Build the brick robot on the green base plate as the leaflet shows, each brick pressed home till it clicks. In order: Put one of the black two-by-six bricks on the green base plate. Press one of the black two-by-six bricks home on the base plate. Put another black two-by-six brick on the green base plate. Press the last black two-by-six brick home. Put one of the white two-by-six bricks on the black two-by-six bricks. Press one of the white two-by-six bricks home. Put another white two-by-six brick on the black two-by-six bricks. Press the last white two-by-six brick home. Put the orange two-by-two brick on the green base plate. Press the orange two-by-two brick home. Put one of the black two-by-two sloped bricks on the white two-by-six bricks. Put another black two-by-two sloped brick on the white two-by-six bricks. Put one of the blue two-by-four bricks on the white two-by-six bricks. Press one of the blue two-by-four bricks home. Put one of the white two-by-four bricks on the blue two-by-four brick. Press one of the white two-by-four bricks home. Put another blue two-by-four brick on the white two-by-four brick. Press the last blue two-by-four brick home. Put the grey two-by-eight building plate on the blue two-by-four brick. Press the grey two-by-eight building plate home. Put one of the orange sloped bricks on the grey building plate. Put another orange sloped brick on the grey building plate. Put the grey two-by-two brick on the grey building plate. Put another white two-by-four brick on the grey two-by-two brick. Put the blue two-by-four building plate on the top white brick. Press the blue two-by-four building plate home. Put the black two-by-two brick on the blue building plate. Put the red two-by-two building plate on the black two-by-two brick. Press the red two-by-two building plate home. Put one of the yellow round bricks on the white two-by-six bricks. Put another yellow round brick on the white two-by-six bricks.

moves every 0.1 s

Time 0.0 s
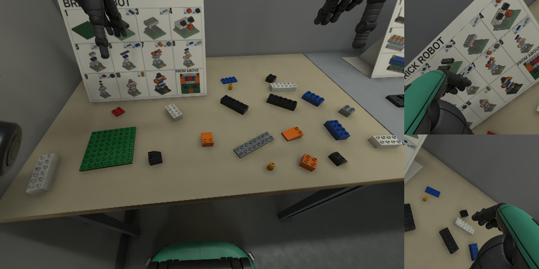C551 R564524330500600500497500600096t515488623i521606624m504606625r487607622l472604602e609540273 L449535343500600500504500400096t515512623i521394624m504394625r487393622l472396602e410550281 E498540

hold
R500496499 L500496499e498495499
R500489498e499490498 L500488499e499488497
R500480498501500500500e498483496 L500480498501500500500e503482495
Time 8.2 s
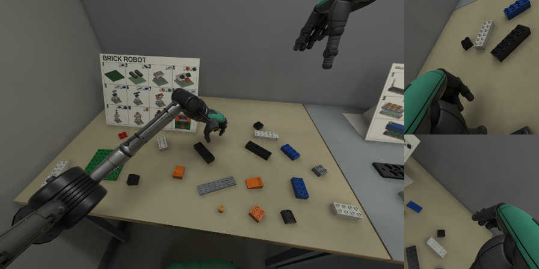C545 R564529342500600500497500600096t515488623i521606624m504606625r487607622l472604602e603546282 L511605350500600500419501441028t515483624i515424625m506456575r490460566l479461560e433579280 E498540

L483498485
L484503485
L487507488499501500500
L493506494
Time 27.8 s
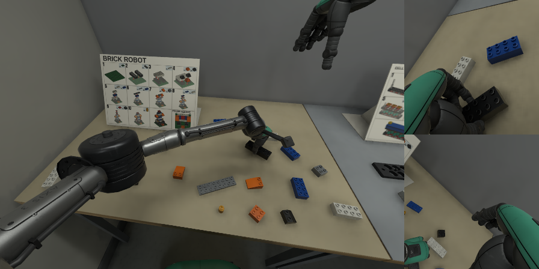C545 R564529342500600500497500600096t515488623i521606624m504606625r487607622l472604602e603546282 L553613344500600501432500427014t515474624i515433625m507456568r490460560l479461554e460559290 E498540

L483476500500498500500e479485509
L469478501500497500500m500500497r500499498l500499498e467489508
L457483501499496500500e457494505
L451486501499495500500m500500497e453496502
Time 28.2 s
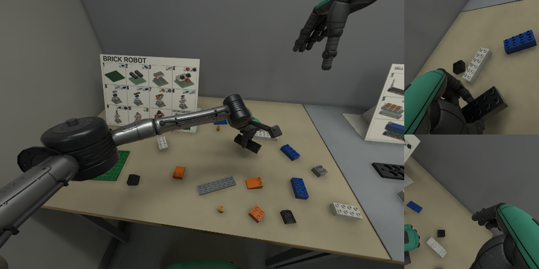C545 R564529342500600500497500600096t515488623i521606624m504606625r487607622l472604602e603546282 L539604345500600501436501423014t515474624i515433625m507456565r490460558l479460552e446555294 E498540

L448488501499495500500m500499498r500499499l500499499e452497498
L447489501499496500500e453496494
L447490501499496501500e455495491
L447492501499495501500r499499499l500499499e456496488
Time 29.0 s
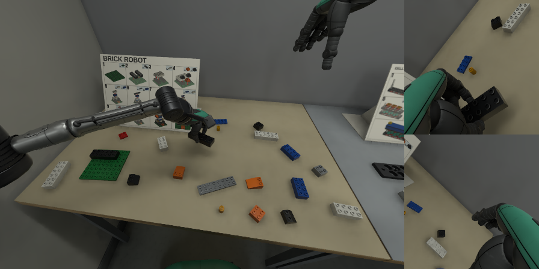C545 R564529342500600500497500600096t515488623i521606624m504606625r487607622l472604602e604546282 L496600346500600501447501415014t515474624i515433625m507455563r490458556l478458551e409552285 E498540

L479509500
L491505500
hold
hold
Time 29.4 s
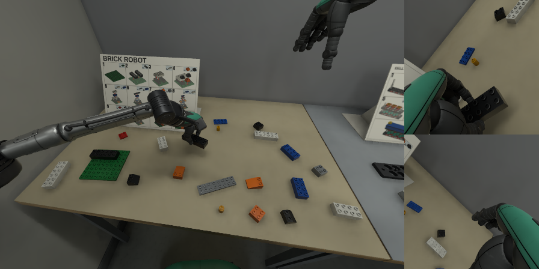C545 R564529342500600500497500600096t515488623i521606624m504606625r487607622l472604602e603546282 L492602346500600501448500415014t515474624i515433625m507455563r490458556l478458551e405553282 E498540

hold
B500500504
B500501516
B500502532
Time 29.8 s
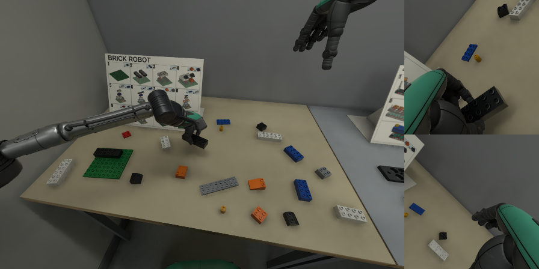C545 R564529342500600500497500600096t515488623i521606624m504606625r487607622l472604602e604546280 L492602346500600500448500415014t515474624i515433625m507455563r490458556l478458551e406553283 E498540

B499503547
B499504558
B499505564
B499505564
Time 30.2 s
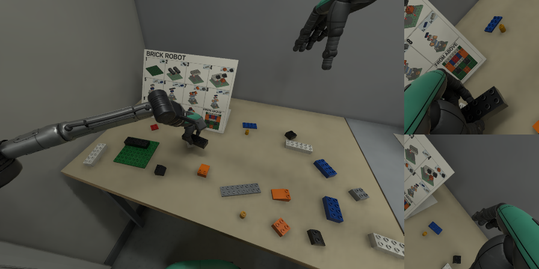C545 R564529342500600499497501600096t515488623i521606624m504606625r487607622l472604602e605546279 L492602346500600500448500415014t515474624i515433625m507455563r490458556l478458551e407553284 E498540

B499504559
B499503550
B499503537
B499502520
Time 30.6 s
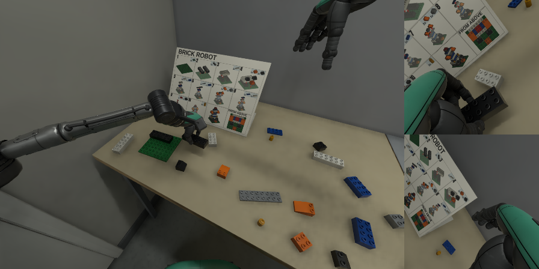C545 R564529342500600499497501600096t515488623i521606624m504606625r487607622l472604602e604546281 L492602346500600500448500415014t515474624i515433625m507455563r490458556l478458551e406553283 E498540

hold
hold
hold
hold
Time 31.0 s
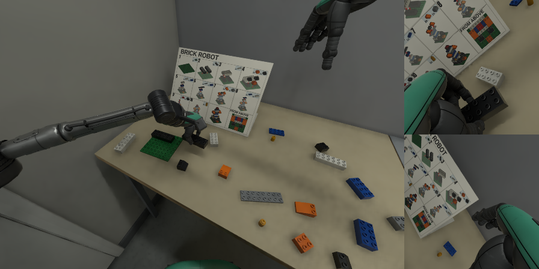C545 R564529342500600500497500600096t515488623i521606624m504606625r487607622l472604602e603546282 L492602346500600500448500415014t515474624i515433625m507455563r490458556l478458551e405553282 E498540

hold
hold
hold
hold
L490493500500499500500
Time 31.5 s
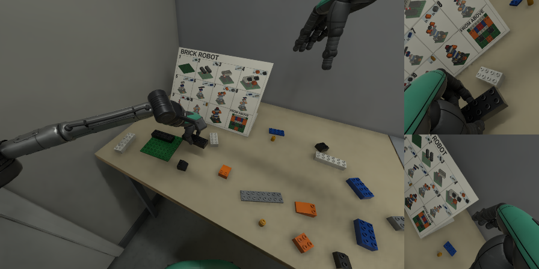C545 R564529342500600500497500600096t515488623i521606624m504606625r487607622l472604602e603546282 L492602346500600500448500415014t515474624i515433625m507455563r490458556l478458551e405553282 E498540

L478487500500498500500
L466491501500496500500
L457500501500496500500
L451506501500496500500
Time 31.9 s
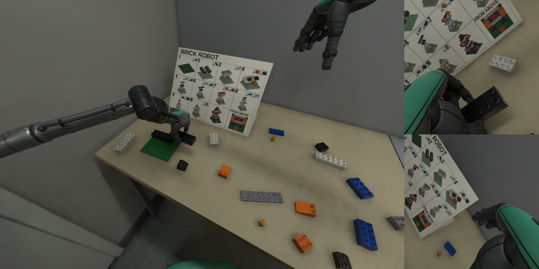C545 R564529342500600500497500600096t515488623i521606624m504606625r487607622l472604602e603546282 L478599346500600501452501412014t515474624i515433625m507455563r490458556l478458551e396551276 E498540

L449509501500495500500
L452511501499495500500e478495476
L457513501499496500500e482495479
L466518501500496501500e488499484
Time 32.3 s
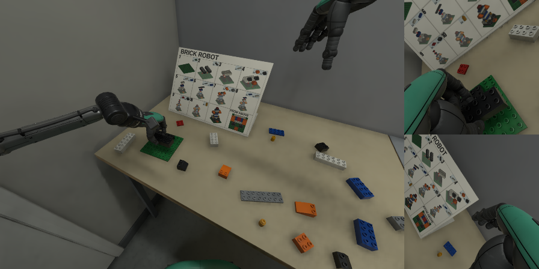C545 R564529342500600500497500600096t515488623i521606624m504606625r487607622l472604602e603546282 L458603347500600500458500409014t515474624i515433625m507455563r490458556l478458551e386549265 E498540

L477520500500497501500
L488513500
hold
hold
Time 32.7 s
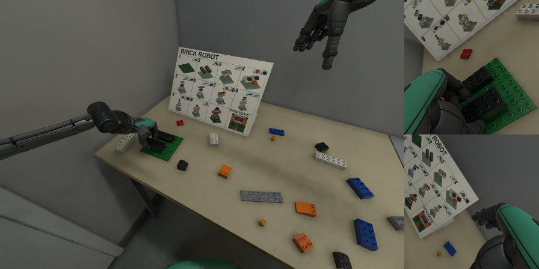C545 R564529342500600500497500600096t515488623i521606624m504606625r487607622l472604602e603546282 L451609347499600500461500408014t515474624i515433625m507455563r490458556l478458551e384550262 E498540

hold
L501504500500500499500
L501507501501501499500t501477492r500499499
L500508501
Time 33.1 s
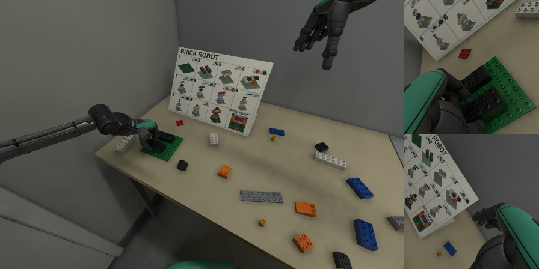C545 R564529342500600500497500600096t515488623i521606624m504606625r487607622l472604602e603546282 L451611347500600501460501408014t515474624i515433625m507455563r490458556l478458551e385551262 E498540

L500506500
L500504500
L500503500
hold
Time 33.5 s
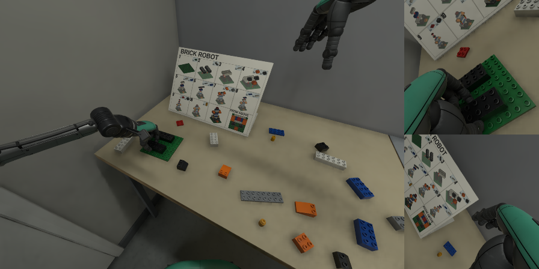C545 R564529342500600500497500600096t515488623i521606624m504606625r487607622l472604602e603546282 L451613347500600501460501408014t514474624i515433625m507455563r490457555l478458551e385551262 E498540

hold
hold
L500500499500499499500
L500499499
L500499499500499500500
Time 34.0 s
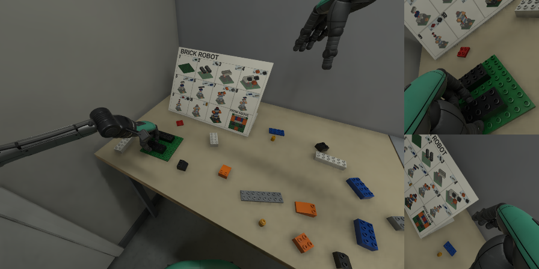C545 R564529342500600500497500600096t515488623i521606624m504606625r487607622l472604602e603546282 L451613347501600501461501408014t514474624i515433625m507455563r490457555l478458551e385551261 E498540

hold
hold
L500501500
L500503500
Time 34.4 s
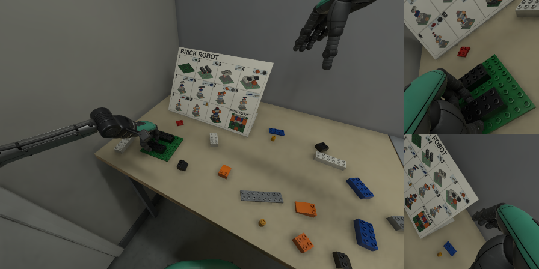C545 R564529342500600500497500600096t515488623i521606624m504606625r487607622l472604602e603546282 L451613347501600501461501408014t514474624i515433625m507455563r490457555l478458551e385551261 E498540

L500504500
L500506500
L500509499
L500500500
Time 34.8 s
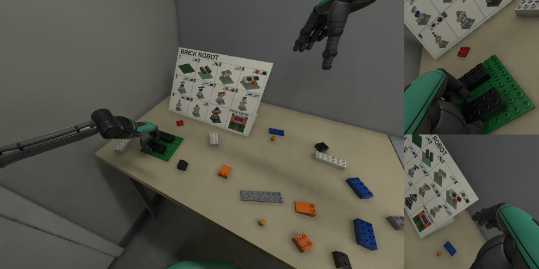C545 R564529342500600500497500600096t515488623i521606624m504606625r487607622l472604602e603546282 L451613347501600502461502408014t514474623i515433625m507455563r490457555l478458551e385552262 E498540

hold
hold
hold
hold
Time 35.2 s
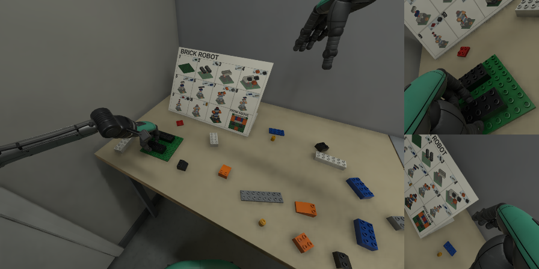C545 R564529342500600500497500600096t515488623i521606624m504606625r487607622l472604602e603546282 L451613347501600501461501408015t514474624i515434625m507455563r490457555l478458551e385552262 E498540

hold
Lt502481495i503518494
Lt501493499i501507499
Lt500501500i500499500
Lt500501500i500499500
Lt500501500i500498500
Lt500502500i500498500
hold
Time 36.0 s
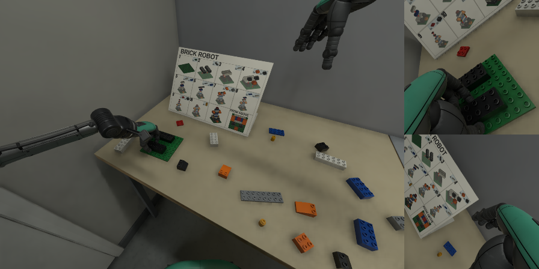C545 R564529342500600500497500600096t515488623i521606624m504606625r487607622l472604602e603546282 L451613347501600501461501408020t514477624i515430625m507455563r490457555l478458551e385552262 E498540

hold
L500499499
hold
L500497500i500499500m500501504r500501502l500501501
L500489500t501500500m500500506r500502506l501502505
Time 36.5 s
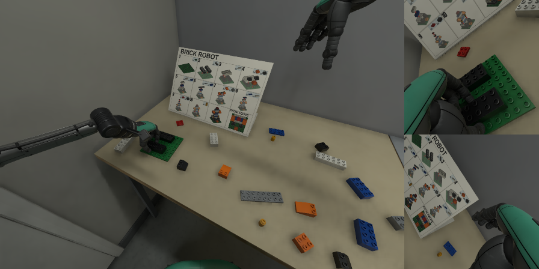C545 R564529342500600500497500600096t515488623i521606624m504606625r487607622l472604602e603546282 L451612347501600501461501408020t514478624i515430625m507456565r490458557l478459551e385552261 E498540

L500480500500499500500i500499500m499500506r500501505l500502504
L500484500499494500500m499500506r500501507l501501506
L500493500499487500500i500499500m500500502
L501499499500482500500m500500502r500501504l501501504
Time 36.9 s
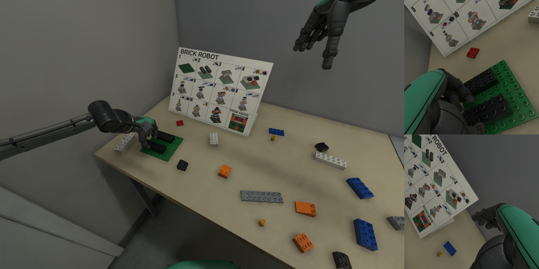C545 R564529342500600500497500600096t515488623i521606624m504606625r487607622l472604602e603546282 L451607347501600501474501403021t515478624i515428625m506456571r490460564l479460558e385550262 E498540

L501500500500480500500m500500502r500500502l500500502
L500500500499478500500m500501503l500500501
L501500499499476501500m500500502
L501500499499476501500e510503512
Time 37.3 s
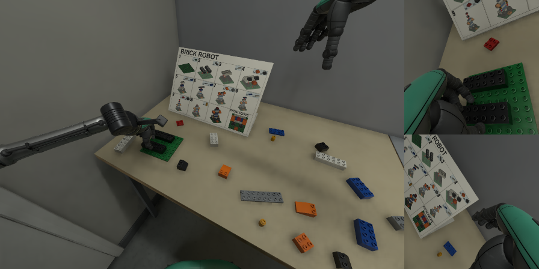C545 R564529342500600500497500600096t515488623i521606624m504606625r487607622l472604602e603546282 L452607346501600500508500400021t515478624i515428625m506456573r490460566l479461559e387553265 E498540

L501499500499478500500m500500501
L500499500500480500500
L500500499500483501500
L500500500499490501500
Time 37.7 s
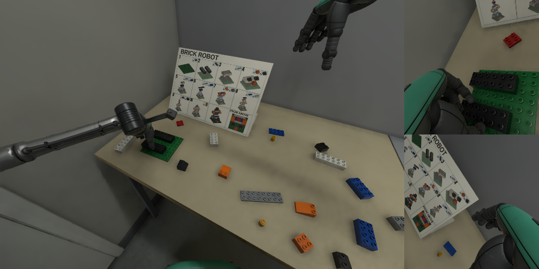C545 R564529342500600500497500600096t515488623i521606624m504606625r487607622l472604602e603546282 L452607346501600501535500407021t515478624i515428625m506457574r490460566l479461559e392555269 E498540

hold
hold
hold
Lt500496500i500505500
Lt500491500i500510500
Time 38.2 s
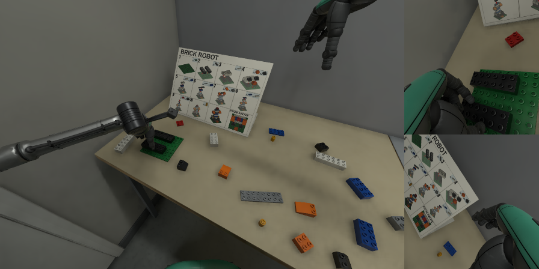C545 R564529342500600500497500600096t515488623i521606624m504606625r487607622l472604602e603546282 L452607347501600500536500407018t515476624i515430625m507457574r490460566l479461559e392555270 E498540

Lt500490500i501512500
Lt500490500i501508500
Lt500498501i501505500
Lt500498500i500503500
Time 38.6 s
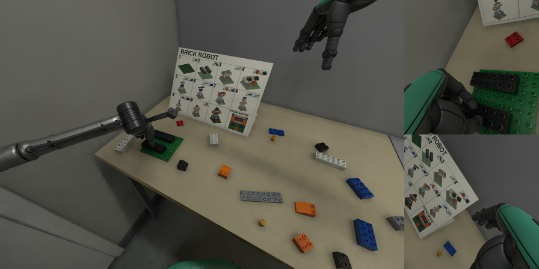C545 R564529342500600500497500600096t515488623i521606624m504606625r487607622l472604602e603546282 L452607347500600500536500407004t515467624i516440626m507457574r490460566l479461559e392555270 E498540

Lt500501500
Lt501492497i501509497m500500499r500500499l500500499
Lt500499500i500501500m499500500r500500501l500500501
Lt501494499i501506498m500500499r500500499l500500499
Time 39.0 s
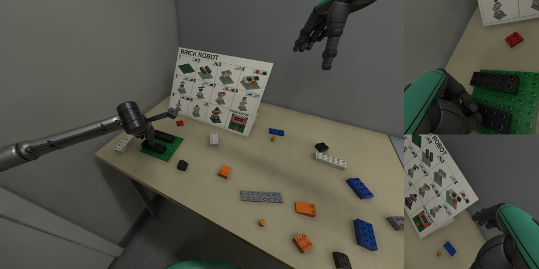C545 R564529342500600500497500600096t515488623i521606624m504606625r487607622l472604602e603546282 L452607347500600500536500407000t515464623i516445625m506457574r490460566l478461559e392555270 E498540

Lt501489497i502511496m500500497r500500497l501500497
Lt500502501i500497501m500500501r500500501l501500500
Lt499504501i499493502r500500502
L500501500501499500500m500500502r500500502l500500502
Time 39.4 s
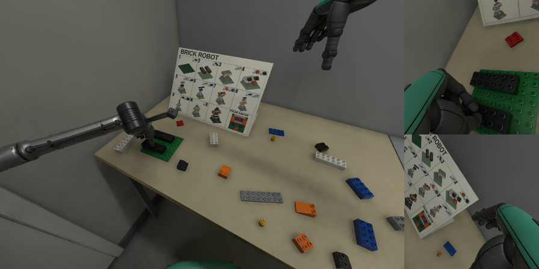C545 R564529342500600500497500600096t515488623i521606624m504606625r487607622l472604602e603546282 L451607347500600500536500407000t515464624i516443625m506457574r490460566l479461559e392555270 E498540

L499503499l500500501
L500505499
L500506499
L500508499t500500501
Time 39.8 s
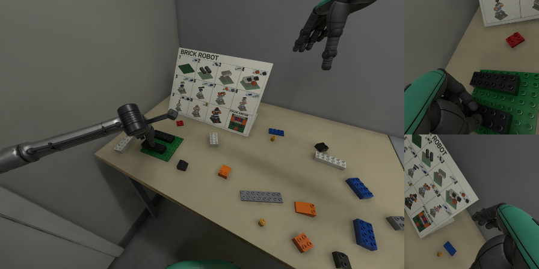C545 R564529342500600500497500600096t515488623i521606624m504606625r487607622l472604602e603546282 L451608347501600502537501407000t515464624i516443625m506456574r490460566l479461560e392556270 E498540

L500510499t500498500i500501500
L500513499t501494498i501506498m500500498r500500498l500500498
L499515500498500501500t502490497i502511497m500500497r500500497
L499517500t501491497i501508497m500500497r500500497l501500497
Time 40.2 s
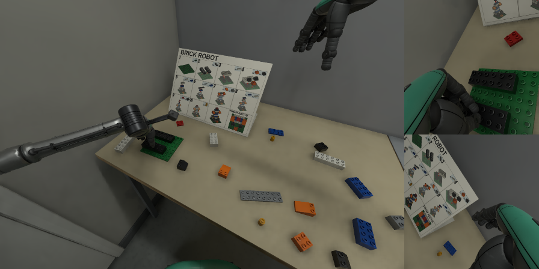C545 R564529342500600500497500600096t515488623i521606624m504606625r487607622l472604602e603546283 L452609347500600501537501407000t514462623i517450623m506456572r490460564l479461558e392556271 E498540

L498518501m500500497r500500497l501499497
L497520502t501503502i498492503m500500503r500500502l500500502
L499502503499500500500t502504503m500500502r500500502l500500502
L499501503t503505503i499494502m500500502l500501503
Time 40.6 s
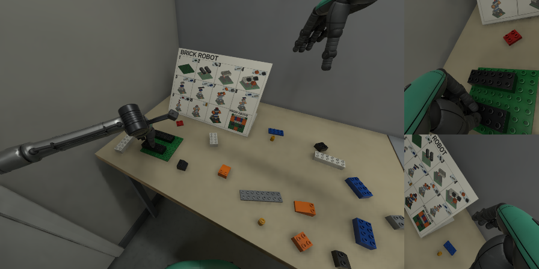C545 R564529342500600500497500600096t515488623i521606624m504606625r487607622l472604602e603546282 L452608347501600500537499407000t515463625i516445625m506457573r490460565l479461558e393556270 E498540

L500502503501500500500t502505502m500500501r500500502
Lt501500500i499495501l500500501
Lr500500501
L499501499t501501499i499494501
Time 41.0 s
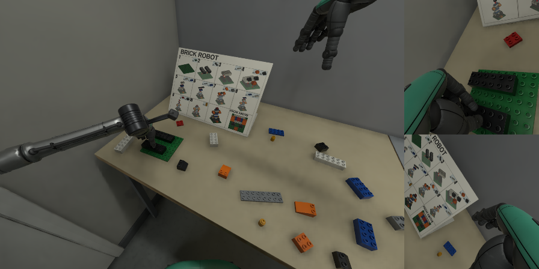C545 R564529342500600500497500600096t515488623i521606624m504606625r487607622l472604602e603546282 L452608347501600501537501407001t515465625i516443625m506457574r490460566l479461559e393556270 E498540

L499496500t500507499i499488500
L499491501i499487500
L500491500i500493500
Li499500500
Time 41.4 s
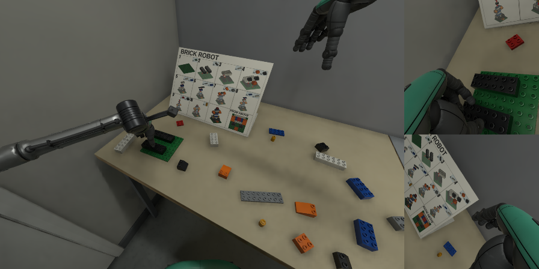C545 R564529342500600500497500600096t515488623i521606624m504606625r487607622l472604602e603546282 L452606347501600501537500407013t515472624i515431626m506456574r490460566l479461560e393555270 E498540

Li500503500
hold
Lt500496500i500504500
L498503499i500505500
L498505498499499501500t500496500i500505500
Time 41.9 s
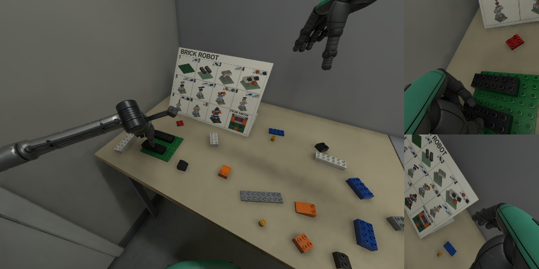C545 R564529342500600500497500600096t515488623i521606624m504606625r487607622l472604602e603546282 L452606346501600501537500407008t515470624i515436626m506457574r490460566l479461560e392555270 E498540

Lt500496500i501506500
L500501500
Lt500501500i500502500
Lt500494498i501507497m500500499r500500499l500500499
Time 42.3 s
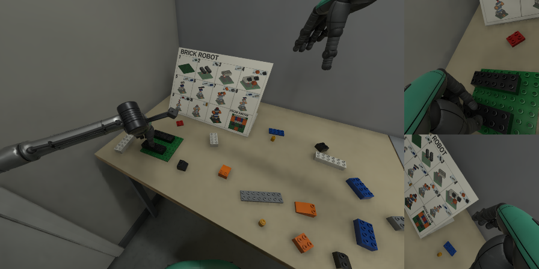C545 R564529342500600500497500600096t515488623i521606624m504606625r487607622l472604602e603546282 L451607346500600500538500407002t515467624i516441626m506457574r490460566l479461560e393556270 E498540

Lt500498500i500501500m499500500r500499500l501500500
L500501500t500495499i501505499m500500499r500500499
L500502501501501500500t501490497i502510497m500500497r500500498l500500498
R500500500 L500504500t502483493i503518492r500500497l500500497
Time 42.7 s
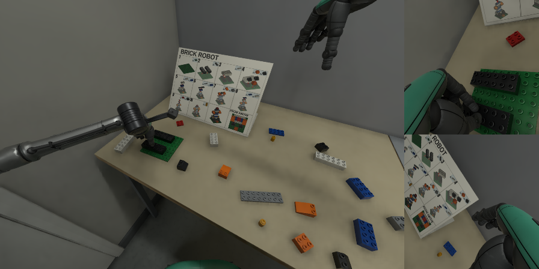C545 R564529342500600500497500600096t515488623i521606624m504606625r487607622l472604602e603546282 L451608347500600500537500407000t515461623i517448624m506457573r490460565l479461559e393556270 E498540

L500505500500500500500t500503502i499494502m500500502r500500501l500500501
L500506500m500500502l500500502
L500506500i499493502m500500502
L499508499t500505501i499494501m500500501
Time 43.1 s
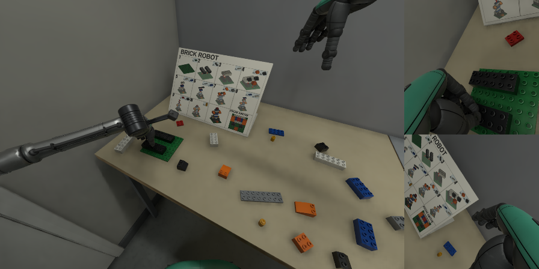C545 R564529342500600500497500600096t515488623i521606624m504606625r487607622l472604602e603546282 L451609347500600501537501407000t515460623i517447624m506457573r490460566l479461559e393557270 E498540

L499511499t500506501i499493501
L499513500t500508502i498492502
L499516500t500508502i498492502
L499518500t501505502i499493502
